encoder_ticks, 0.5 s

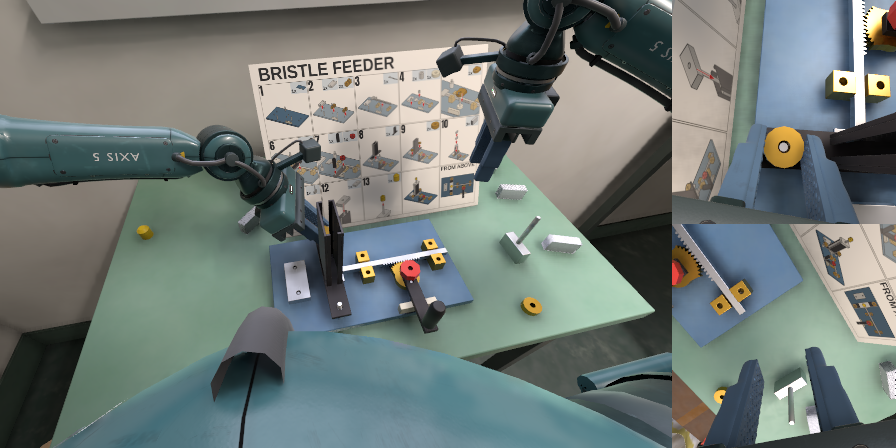R joints 82 65 -64 114 -86 108 -21, 400 -301 981, 0 0 -100, 94 -34 0, 32. L joints 95 22 -110 98 -68 40 -35, 423 -58 858, -8 -56 -82, -99 13 0, 27. Torso joints 333. Base. Head -12 50. Camera 105 -16 1257, 63 -13 -77, -21 -98 0
2979,2785,1314,3342,1073,3278,1809,32,3127,2300,793,3162,1275,2507,1652,27,333,0,0,2048,1911,2616

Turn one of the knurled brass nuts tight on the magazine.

2979,2785,1314,3343,1073,3278,1810,32,3030,2202,917,2919,1408,2842,1129,37,333,0,0,2048,1911,2616
